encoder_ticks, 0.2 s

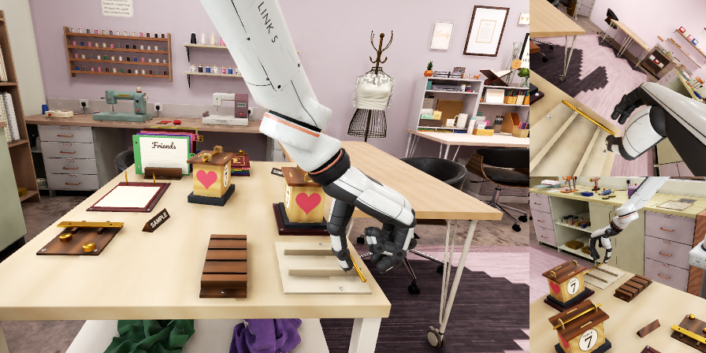R joints 40 22 114 -76 37 95, 459 -443 898, 2 -8 -100, 2 -100 8, 38, tips 22 35 176, 33 94 177, 9 94 177, -14 57 92, -30 56 83. Torso joints 506. Base. Camera 14 -219 1194, 95 -8 -31, -6 -100 5
2499,2296,3348,1186,2469,3125,38,22,35,176,33,94,177,9,94,177,-14,57,92,-30,56,83,506,0,0,2048

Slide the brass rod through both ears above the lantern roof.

2499,2298,3346,1189,2471,3119,35,21,37,176,34,94,178,9,94,177,-14,58,93,-30,56,84,506,0,0,2048
